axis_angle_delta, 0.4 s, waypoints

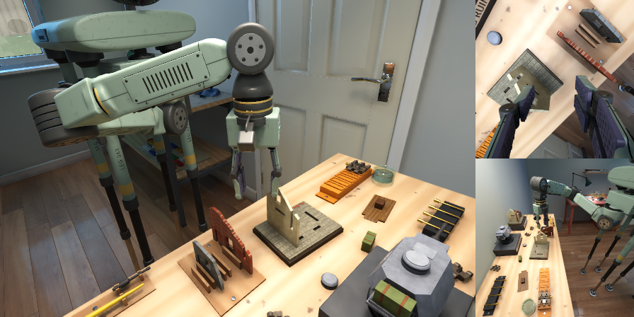R 678 -83 162, 1 0 -100, -84 -54 -1, 52. Camera 961 -397 444, -64 61 -46, 71 70 -7

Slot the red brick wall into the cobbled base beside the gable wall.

position: -2.0 -4.2 -1.7; rotation: -0.01 0.01 1.00 35.5; gripper: 2.2
